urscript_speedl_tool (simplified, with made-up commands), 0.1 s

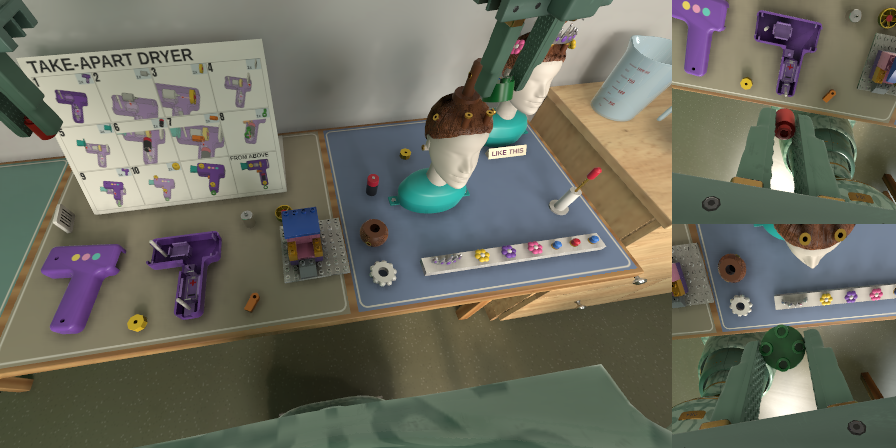R 184 193 314, 1 100 0, 96 -1 28, 31. L -295 191 242, 0 100 0, 99 0 12, 14. Base. Head -9 57. Camera 546, 0 84 54, 100 0 0

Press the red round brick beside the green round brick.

right: speedl(in_tool([0.000, 0.000, 0.000, 0.00, 0.00, 0.00]), a=5)
right: rq_move(207)
left: speedl(in_tool([0.000, 0.000, 0.000, 0.00, 0.00, 0.00]), a=5)
left: rq_move(254)
set_base([-0.054, -0.139, 0.00])
set_head([0.00, 0.00])
